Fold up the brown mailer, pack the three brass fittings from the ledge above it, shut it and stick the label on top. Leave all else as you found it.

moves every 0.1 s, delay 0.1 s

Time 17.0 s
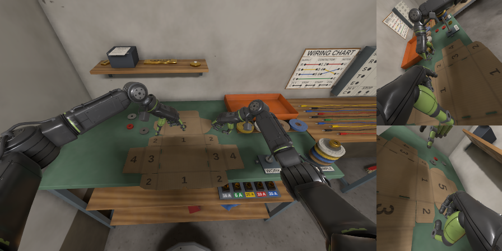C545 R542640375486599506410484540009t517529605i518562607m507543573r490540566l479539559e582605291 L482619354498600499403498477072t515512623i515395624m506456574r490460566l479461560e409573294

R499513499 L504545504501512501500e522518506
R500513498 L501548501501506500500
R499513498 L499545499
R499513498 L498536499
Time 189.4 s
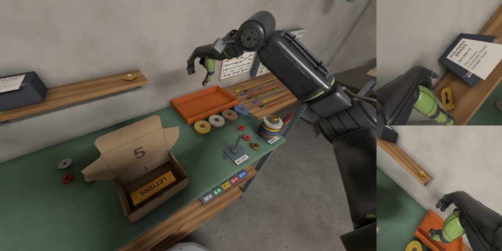C544 R510561368479595522435469570052t515513625i524580625m506580625r490540566l478539560e592560304 L328566339499600504521505402071t515512623i518396625m506455590r490460566l478461560e376539256

Lm501446535
Li503497499m502452515
hold
Lm500489500
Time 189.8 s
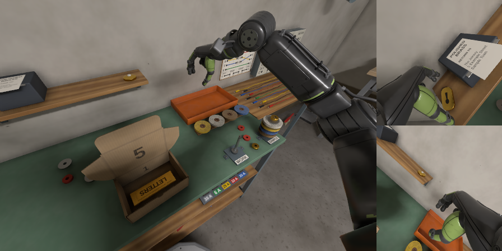C544 R510561368479595522435469570052t515513625i524580625m506580625r490540566l478539560e592560304 L328566339499600504521505402096t515512623i523396625m506400625r490460566l478461560e376539256

Lm500496500
L501499498t500490501i500509500m500511500
L499501499501501500500i500512501m500512500
L497504500t500491501i500510500m500511500
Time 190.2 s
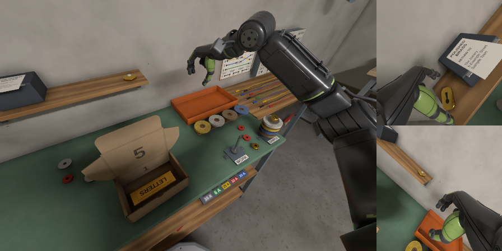C544 R510561368479595522435469570052t515513625i524580625m506580625r490540566l478539560e592560304 L328567339499600505521505402091t515507624i523401626m506400625r490460566l478461560e376539256

L496505499500501500500t500494501
L497507499499501500500t500493501m500502500
L499513499498501500500t500497500
L502518499497500500500t500497500i500502500m500502500
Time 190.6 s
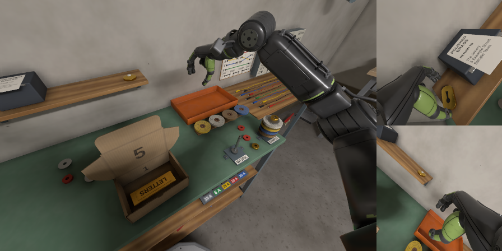C544 R510561368479595522435469570052t515513625i524580625m506580625r490540566l478539560e592560304 L326570339500600504520504402075t515498625i524408625m506407625r490460566l478461560e378540259

L502516499497500500500t500501500i501500500m500501500
L502512498497500500500i500499500
L502510498i500499500m500499500
L502508498500500500500
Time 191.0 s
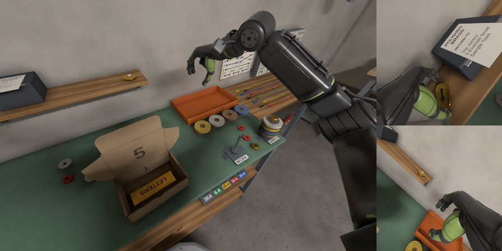C544 R510561368479595522435469570052t515513625i524580625m506580625r490540566l478539560e592560304 L326577339500600500519500402075t515498625i524408625m506408625r490460566l478461560e378543260

L502505498
hold
Lt501501499
Lt502502499
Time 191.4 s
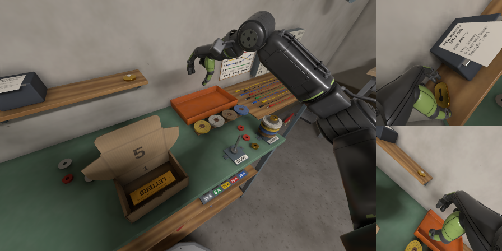C544 R510561369479595523435469570052t515513625i524580625m506580625r490540566l478539560e591560304 L326578340500600501520501402075t514498625i524408625m506408625r490460566l478461560e377544261

Lt501496500i500505500m501505501
Lt501494500
Lt501493500i500505500
Li500505500m500505500
Lt501493500i500505500
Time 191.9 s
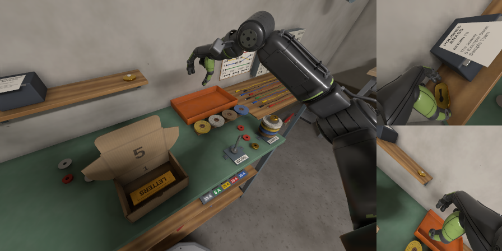C544 R510561369479595523435469570052t515513625i524580625m506580625r490540566l478539560e591560304 L326578340500600501520501402071t514497624i524412625m506409625r490460566l478461560e377544260

Lt501493501i500505500m500501500
Lt501492501i500506500m500499500
hold
Lt501494500i500506500
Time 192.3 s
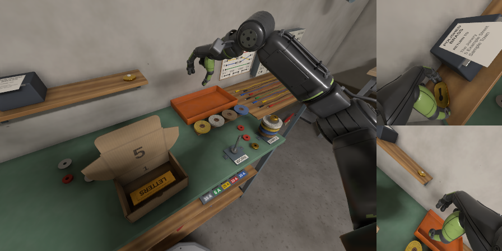C544 R510561369479595523435469570052t515513625i524580625m506580625r490540566l478539560e591560304 L326578340500600501520501402068t514494624i524414625m506410625r490460566l478461560e377544261

L500505498
hold
Lt501500500i500506500
hold
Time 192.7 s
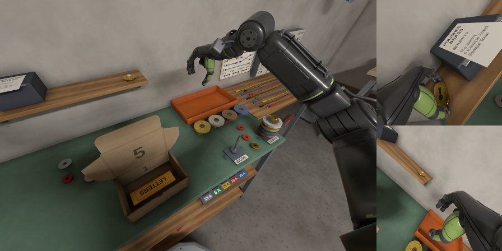C544 R510561369479595523435469570052t515513625i524580625m506580625r490540566l478539560e591560304 L326578340500600501520501402065t514493624i524415625m506410625r490460566l478461560e377544261

hold
Lt501496500i500502500m500501500
Lt501489500i500505500m500505500r500500498l501500499
Lt502482499i499508500m500508500r500500497l501500497
Lt502479499i499510500m500509500
L500504498t502480498i499512499m500507499r500500497l501500497
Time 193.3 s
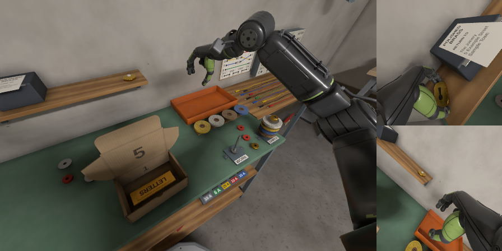C544 R510561369479595523435469570052t515513625i524580625m506580625r490540566l478539560e591560304 L326578340500600501520501402061t514491624i524416625m506414625r490460564l479461558e377544261

L499501499i499513499m500507499r500500497l501500498
L499497499l501500498
L500493498i499512499m500507499r500500497l500500498
L501488497
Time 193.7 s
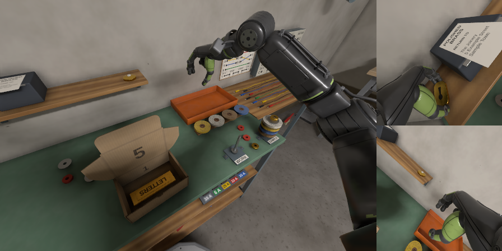C544 R510561369479595522435469570052t515513625i524580625m506580625r490540566l478539560e591560304 L326578340500600500519500402059t514489624i524417625m506414625r490460561l479461555e378543261

L503483497r500499497l500500498
L504480496
L505476491
L504478488r499499498l500499499
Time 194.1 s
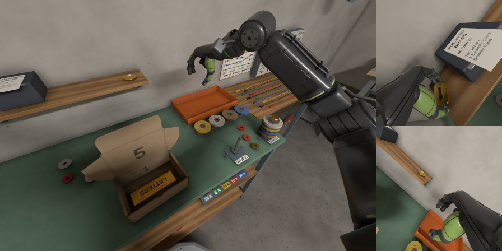C544 R510561368479595523435469570052t515513625i524580625m506580625r490540566l478539560e592560303 L326571338500600500519500402059t514489624i524417625m506414625r490459558l479461553e379540262

L503487491
hold
Lr500498499l500499499
hold
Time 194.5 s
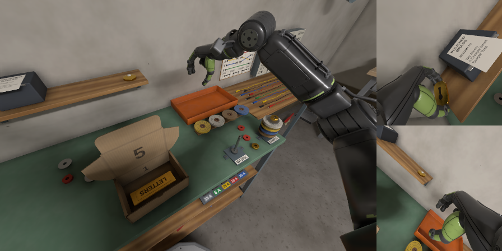C544 R510561368479595523435469570052t515513625i524580625m506580625r490540566l478539560e592560304 L326567336500600500519500402059t514489624i524417625m506414625r490458556l478460552e379539261

hold
hold
L503498497
hold
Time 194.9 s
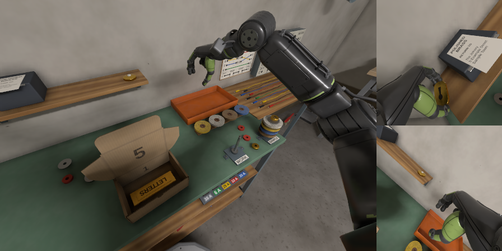C544 R510561368479595522435469570052t515513625i524580625m506580625r490540566l478539560e592560303 L326567336500600500519500402059t514489624i524417625m506414625r490457556l478459551e379539260

hold
hold
L510499490e489501478
L518499481500501499500e482506459
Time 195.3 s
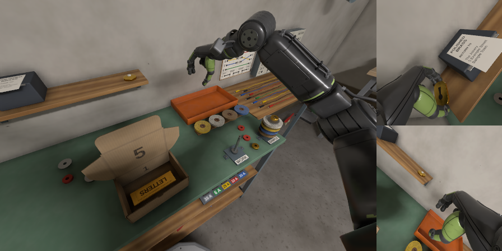C544 R510561368479595523435469570052t515513625i524580625m506580625r490540566l478539560e592560304 L326567336500600500519500402059t514489624i524417625m506414625r490457556l478459551e379539260

L520500475501502498500e483512459
L521499475502502499500e487514463
L527500469501502498500e488523462
L535500463501504498500
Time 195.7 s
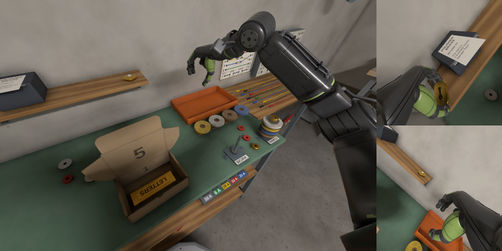C544 R510561368479595523435469570052t515513625i524580625m506580625r490540566l478539560e592560304 L334567328501600501518501402059t514489624i524417625m506414625r490457556l478459551e371543242

L538499460501504498500
L541499461501504498500
L547499470501504497500
L552499481501504497500
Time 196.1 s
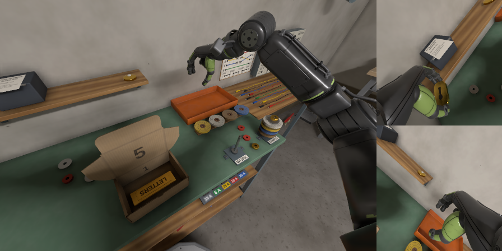C544 R510561368479595522435469570052t515513625i524580625m506580625r490540566l478539560e592560304 L349567311503600503513503401059t514489624i524417625m506414625r490457556l478459551e368559225

L555498491500504498500
L556498498500504498500
L557499502501504498500e500501502
L557499501501503497500e500499505
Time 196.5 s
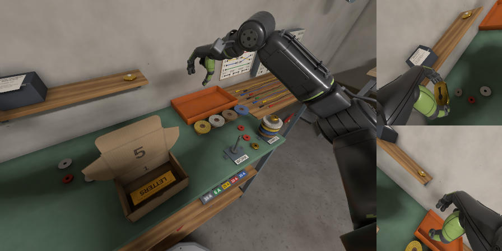C544 R510561369479595522435469570052t515513625i524580625m506580625r490540566l478539560e592560304 L371567307505600504508504400059t514489624i524417625m506414625r490457556l478459551e369564220

L556498500501503497500
L556498501501504498500
L556499501501504498500
L556499501501503498500
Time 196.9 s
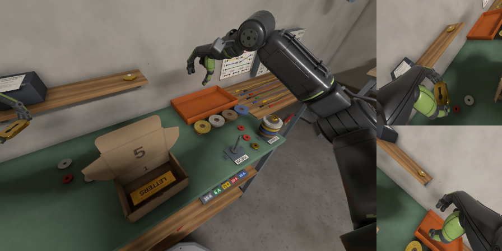C544 R510561369479595522435469570052t515513625i524580625m506580625r490540566l478539560e591560304 L395567308508600506504505400059t514489624i524417625m506414625r490457556l478459551e368562223

L556499501501503498500
L556499501502503498500
L555498501502503498500e503472520
L556499500501503498500e506466524
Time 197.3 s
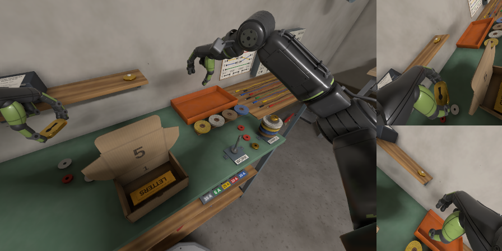C544 R510561369479595522435469570052t515513625i524580625m506580625r490540566l478539560e591560304 L419568309510599507499507400059t514489624i524417625m506414625r490457556l478459551e368554229

L555498500501503498500e509463527
L555500501501503498500e513462530
L556499501501503498500
L555499501501503498500
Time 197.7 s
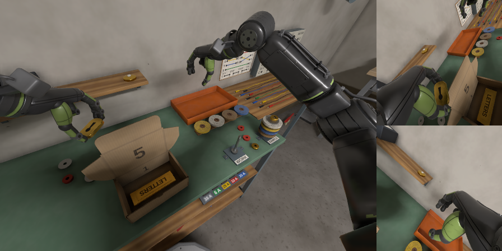C544 R510561369479595523435469570052t515513625i524580625m506580625r490540566l478539560e591560304 L443568311513599508495509401059t514489624i524417625m506414625r490457556l478459551e372538241

L555498501502503498500
L554501501502503498500e533465536
L550511501500503499500e536470536
L543522502500503500500
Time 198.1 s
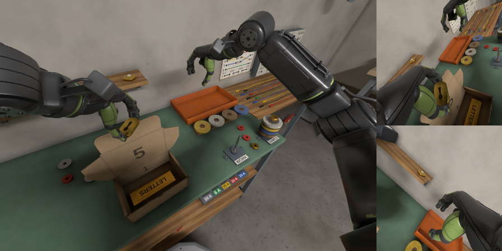C544 R510561368479595522435469570052t515513625i524580625m506580625r490540566l478539560e591560304 L466568312515598509491511401059t514489624i524417625m506414625r490457556l478459551e384522257

L526536502499501501500
L509548501497500502500
L500553501497500503500e511517528
L498554501497500503500e510520527
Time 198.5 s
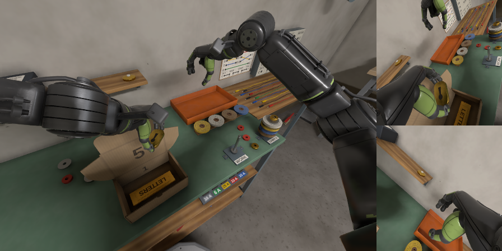C544 R510561368479595522436469570052t515513625i524580625m506580625r490540566l478539560e590560304 L478583313514599506488508401059t514489624i524417625m506414625r490457556l478459551e395519271

L498553500497500503500e510524526
L498553500497500503500e510528526
L498553501497500504500e513532526
L498553502498500504500e513533524
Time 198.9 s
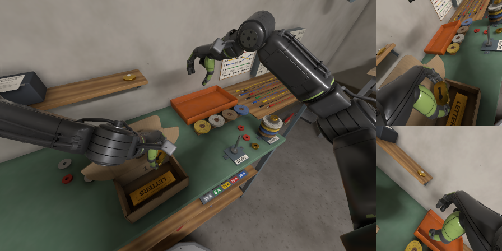C544 R510561368479595522435469570052t515513625i524580625m506580625r490540566l478539560e591560304 L478607314509600501488503401059t514489624i524417625m506414625r490457556l478459551e400529283

L498554502499500504500e515535522
L498552502500500505500e512542519
L499542501501500504500e506541513
L499530501501500503500e504532507
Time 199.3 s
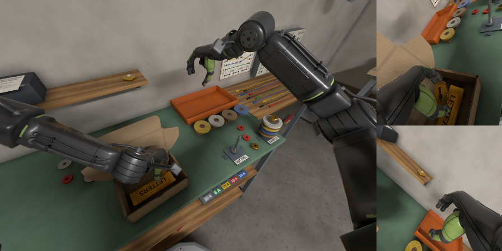C545 R510562368479595522435469570052t515513625i524580625m506580625r490540566l478539560e591560303 L477631315503600499488499401059t514489624i524417625m506414625r490457556l478459551e405545293

L499521500
L500517499e499520501
L501511499e496518499
Re498500501 L500509499e497515498
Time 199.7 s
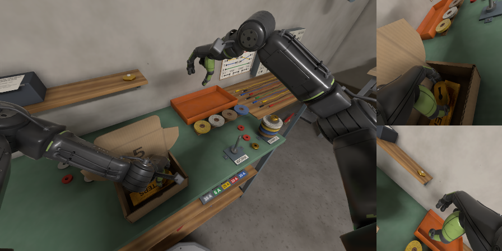C544 R510561368479595523435469570052t515513625i524580625m506580625r490540566l478539560e591560303 L476642316500600499488499401059t514489624i524417625m506414625r490457556l478459551e406557295

L500507499
L500504499
L500502499t500482498m501507499
hold
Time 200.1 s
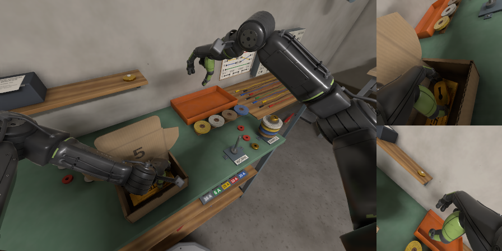C544 R510562368479595522435469570052t515513625i524580625m506580625r490540566l478539560e591560303 L477646316500600500488500401059t514489624i524417625m506414625r490457556l478459551e406562294

hold
R517500505498508499500t500491500i500509500m500509500 L500500499t501491500i499506500m500504500
R534500512496515499500 L500501499t501500500i499500500m499500500
R542500514495518499500 Lt501502500i500498500m499498500
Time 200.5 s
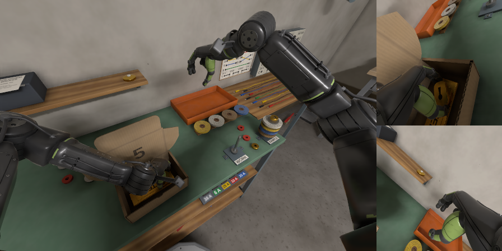C544 R513562369481596522439471573055t515512625i524582625m506582625r490540566l478539560e592560303 L477646316500600500489500401059t513490624i524417625m507414625r490457556l478459551e406562294

R543500515494519498500 L500499498t501504500i500495500m500496500
R542501515494519498500m500501500 L500497499t501508500i500491500m500492500r500501502l500501501
R540501514495518498500 L499494499t501507500i500493500r500504503l501503503
R540500514495518497500 L499489499t501504500m500498500r500501505l501502505
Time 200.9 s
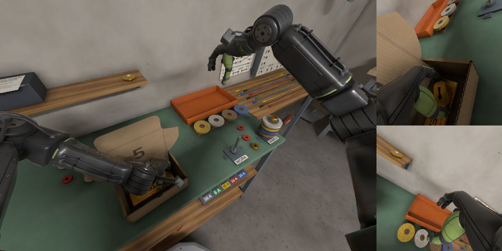C544 R531563376488598518461479589070t515504625i524589625m506589625r490540566l478539560e596558301 L476646316500600500488500401069t514494624i524412625m506410625r490457556l478459551e405562294

R541499514495518497500 L500482499r500501503
R541500514495518498500 L501468498500500498500r500499505
R541501515495518498500 L501456497500500496500i500501500l500500502e490470491
R541501515495519498500 L501449496500500496500r500499503e487466488
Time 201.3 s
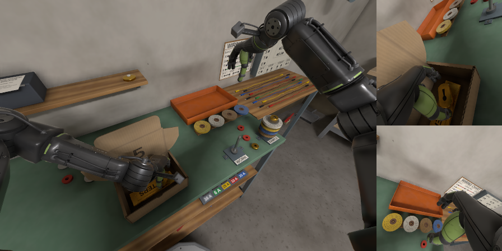C545 R549563383495599512486487598070t515504625i524589625m506589625r490540566l478539560e597555300 L476638315501600499488500401076t515498624i524408625m506408625r490459561l479461556e403557293

R539501513495518498500 L501448496500500496500r500500502l500500502e488467486
R532500511497514498500 L501449496501500496500e490468485
R522499508498510498500 L501449497502500496500l501500502
R511499503499506499500 L501449497502500497500r500501501
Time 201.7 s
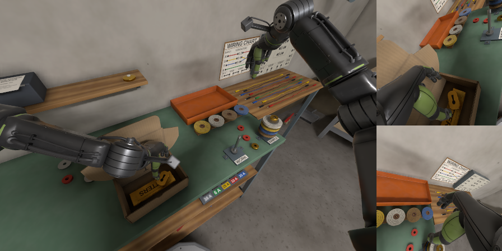C544 R567564389500600505513495599070t515504625i524589625m506589625r490540566l478539560e595551301 L477613314508600501488502401075t515498624i524409625m506408625r490459565l478461558e397539285

R503498500500502499500 L501449497502500497500
R500499498 L501448496503500497500r500501501e492474480
R499499498 L501448497503500497500e493475479
L501448498503500497500e494479480
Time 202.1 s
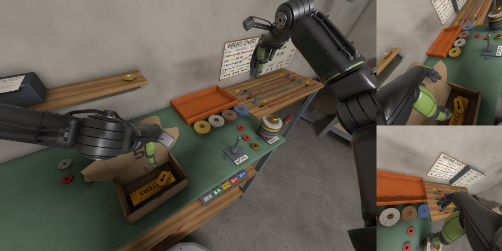C544 R569564390501600505516495599070t515504625i524589625m506589625r490540566l478539560e594551301 L478594313512599504488506401075t515498624i524409625m506408625r490460566l479461559e394531279

L501449500504500497500e495482482
L499455511505500499500e499486488
L498461524506498501500
L497473536506497502500
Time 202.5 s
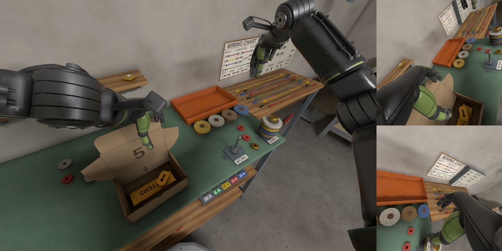C544 R569564390501600505516495599070t515504625i524589625m506589625r490540566l478539560e594551302 L478571316515598511489513402075t515498624i524409625m506408625r490460566l479461560e393521271

L496484545506497503500
L495491548507496504500e513499513
L495492548508496505500e516497514
L496491546507496505500e517499515
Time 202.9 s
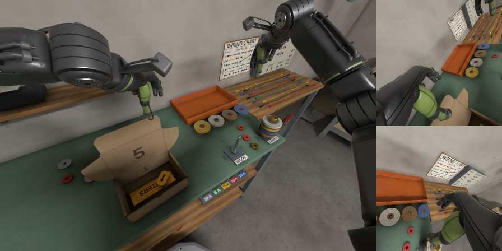C544 R569564390501600505516495599070t515504625i524589625m506589625r490540566l478539560e594551301 L476564333510598519493520402075t515498624i524409625m506408625r490460566l479461560e397521274

L496491545507496504500e517501515
L496493537506497504500e514501513
L497495526505498503500e511501510
L498497513
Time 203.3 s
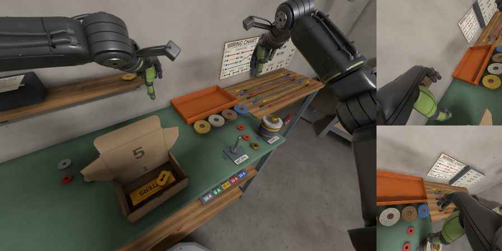C545 R569564390501600505516495599070t515504625i524589625m506589625r490540566l478539560e594551301 L474561353502596528496528404075t515498624i524409625m506408625r490460566l479461560e403520280

hold
hold
hold
hold
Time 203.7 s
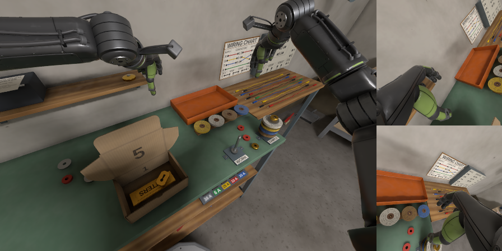C545 R569564390501600505516495599070t515504625i524589625m506589625r490540566l478539560e595551301 L474560356501595530497530405075t515498624i524409625m506408625r490460566l479461560e404520281

hold
L499499500
L497500500
L497500499
hold
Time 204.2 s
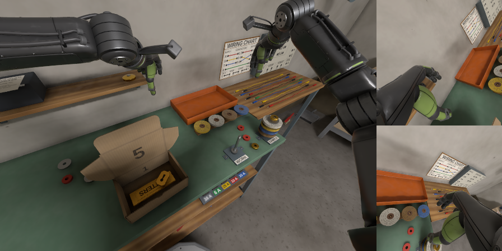C545 R569564390501600505516495599070t515504625i524589625m506589625r490540566l478539560e594551301 L473561357501595530497530405075t515498624i524409625m506408625r490460566l479461560e404521281

hold
hold
B500499502
B500498508
B500497518
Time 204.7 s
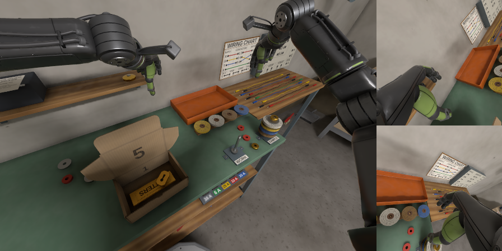C545 R569564390501600505516495599070t515504625i524589625m506589625r490540566l478539560e594551301 L473561357501595530497530405075t515498624i524409625m506408625r490460566l479461560e404521281

B500495530
B501493541
B501491550
L499499499 B502489559
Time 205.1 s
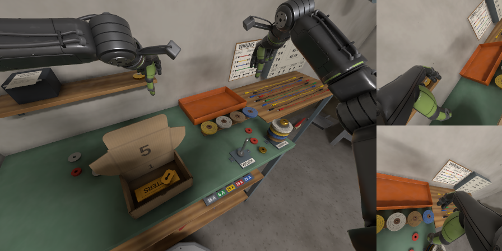C544 R569564390501600505516495599070t515504625i524589625m506589625r490540566l478539560e595551301 L473561357501595530497530405075t515498624i524409625m506408625r490460566l479461560e404521281

B502488565
B502488571
B502487575
B502486578
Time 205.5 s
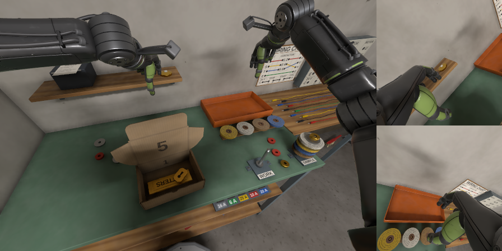C545 R569564390501600505516495599070t515504625i524589625m506589625r490540566l478539560e593551304 L473561357501595530497530405075t515498624i524409625m506408625r490460566l479461560e403521278

B502486580
B502486579
B502486577
B502487573
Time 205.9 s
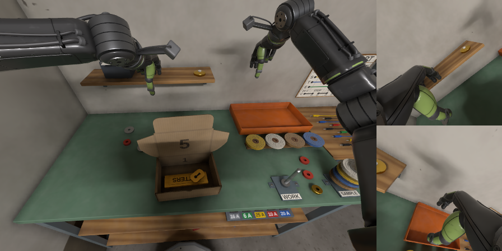C544 R569564390501600505516495599070t515504625i524589625m506589625r490540566l478539560e594551301 L473561357501595530497530405075t515498624i524409625m506408625r490460566l479461560e404521281

B502488568
B502489561
B501491553
B501493544
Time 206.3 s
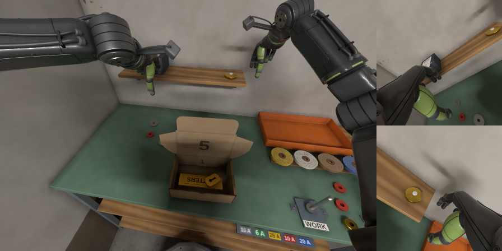C545 R569564390501600505516495599070t515504625i524589625m506589625r490540566l478539560e594551301 L473561357501595530497530405075t515498624i524409625m506408625r490460566l479461560e404521281

B501494534
B500495524
B500498512
hold
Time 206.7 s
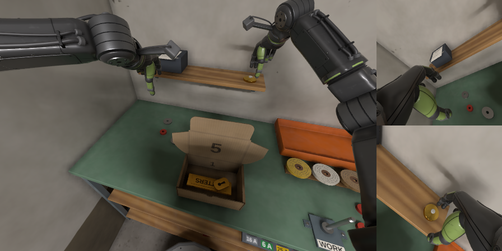C545 R569564390501600505516495599070t515504625i524589625m506589625r490540566l478539560e595551301 L473561357501595530497530405075t515498624i524409625m506408625r490460566l479461560e404521281

hold
hold
hold
hold
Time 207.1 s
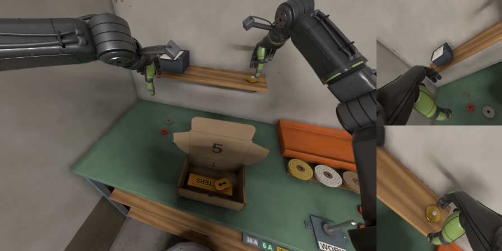C545 R569564390501600505516495599070t515504625i524589625m506589625r490540566l478539560e595551301 L473561357501595530497530405075t515498624i524409625m506408625r490460566l479461560e404521281

R505507514
R509515528
R506521521499499500500
R502521508498500500500
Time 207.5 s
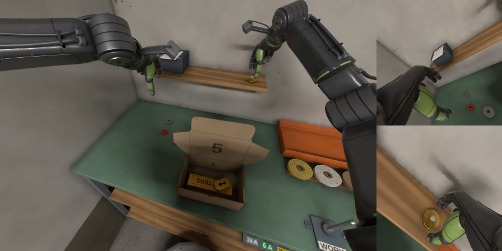C544 R571569398501600504516496599070t515504625i524589625m506589625r490540566l478539560e590551303 L473561357501595530497530405075t515498624i524409625m506408625r490460566l479461560e404521281

R500517500498500501500
R500512498498500501500
R500510497498500500500
R499510498
